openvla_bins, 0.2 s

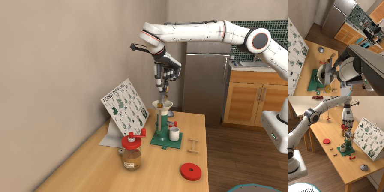R 98 -43 905, 1 94 35, 62 -28 73, 7, tips 22 47 177, 23 85 179, 9 65 89, -14 61 79, -31 60 72. Base. Camera 568, -1 -94 -34

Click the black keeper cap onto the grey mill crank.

128 129 128 128 128 128 0 128 128 128 128 128 128 128 128 128 128 128 128 128 128 128 128 128 128
